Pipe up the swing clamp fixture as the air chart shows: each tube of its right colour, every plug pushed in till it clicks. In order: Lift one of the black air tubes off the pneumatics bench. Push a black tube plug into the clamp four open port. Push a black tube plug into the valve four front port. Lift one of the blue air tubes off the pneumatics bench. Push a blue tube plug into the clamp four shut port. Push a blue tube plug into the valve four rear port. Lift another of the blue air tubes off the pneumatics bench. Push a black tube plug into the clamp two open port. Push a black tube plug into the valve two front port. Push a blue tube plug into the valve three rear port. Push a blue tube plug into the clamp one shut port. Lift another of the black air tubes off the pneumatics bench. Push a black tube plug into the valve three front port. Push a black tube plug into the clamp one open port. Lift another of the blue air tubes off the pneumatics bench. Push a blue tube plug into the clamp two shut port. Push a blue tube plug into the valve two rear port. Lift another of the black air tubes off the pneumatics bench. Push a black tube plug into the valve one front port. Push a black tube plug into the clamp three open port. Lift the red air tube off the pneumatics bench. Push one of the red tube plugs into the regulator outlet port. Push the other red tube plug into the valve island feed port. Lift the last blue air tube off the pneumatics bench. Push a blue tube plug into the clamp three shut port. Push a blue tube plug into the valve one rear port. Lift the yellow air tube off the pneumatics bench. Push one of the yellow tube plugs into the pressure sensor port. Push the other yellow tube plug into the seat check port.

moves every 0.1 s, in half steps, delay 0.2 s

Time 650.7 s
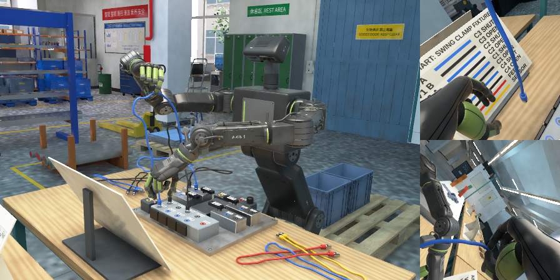C513 R457534548516576437559441444000t518536607i519552609m507545563r490543556l478542551e453553649 L466608532493597521594500533035t515478624i524428625m506428625r490460566l479461560e569557536

hold
hold
hold
hold
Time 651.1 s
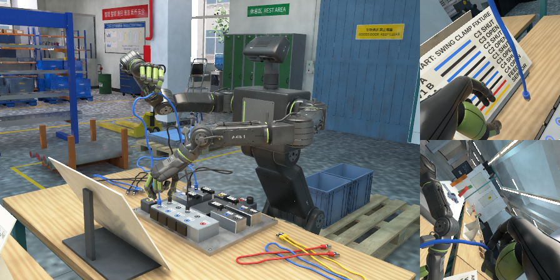C513 R457534548516576437559441444000t518536607i519552609m507545563r490543556l478542551e453553649 L466608532493597521594500533035t515478624i524428625m506428625r490460566l479461560e569557536

hold
hold
hold
hold
